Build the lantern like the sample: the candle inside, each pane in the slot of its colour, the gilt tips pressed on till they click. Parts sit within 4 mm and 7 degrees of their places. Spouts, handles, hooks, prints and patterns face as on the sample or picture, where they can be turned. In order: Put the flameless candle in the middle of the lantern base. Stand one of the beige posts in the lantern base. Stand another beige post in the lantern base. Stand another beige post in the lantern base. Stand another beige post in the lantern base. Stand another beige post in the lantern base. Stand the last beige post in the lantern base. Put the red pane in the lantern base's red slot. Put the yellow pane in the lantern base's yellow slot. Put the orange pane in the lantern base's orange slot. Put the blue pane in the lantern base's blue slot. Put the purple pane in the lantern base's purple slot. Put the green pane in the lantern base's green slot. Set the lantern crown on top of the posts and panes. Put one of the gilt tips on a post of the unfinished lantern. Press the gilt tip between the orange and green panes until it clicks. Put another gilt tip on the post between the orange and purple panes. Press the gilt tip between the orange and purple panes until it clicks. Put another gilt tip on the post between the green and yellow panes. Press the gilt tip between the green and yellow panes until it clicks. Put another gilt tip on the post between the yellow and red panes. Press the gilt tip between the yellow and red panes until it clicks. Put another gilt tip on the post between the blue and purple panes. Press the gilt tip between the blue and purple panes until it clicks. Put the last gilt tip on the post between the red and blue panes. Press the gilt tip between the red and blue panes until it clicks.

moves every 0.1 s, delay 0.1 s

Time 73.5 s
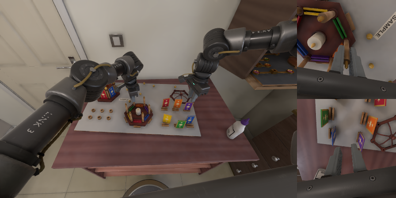C548 R559619353500600500470500595020e608527325 L476647375500600500467500595011e455560319

L500510500
L500511500e500503499
L499511500e500504500
L499512499e500507500
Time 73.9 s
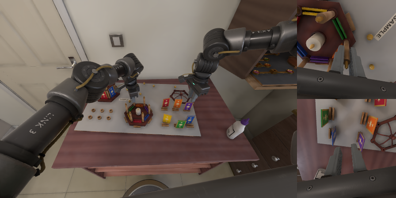C548 R559619353500600500470500595020e608527326 L476648375500600500467500594011e455561319

L499513500e503510499
L499513500
hold
hold
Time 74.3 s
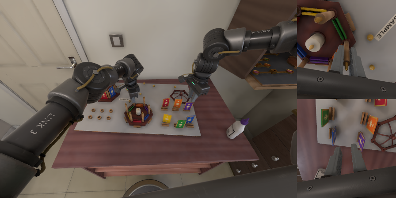C548 R559619353500600500470500595020e608527326 L476649376500600500467500595012e455561319

hold
R496503505 L499505499
R491507509 L499501499499500500515
R483512515 L499500500
R475517520 L499499500
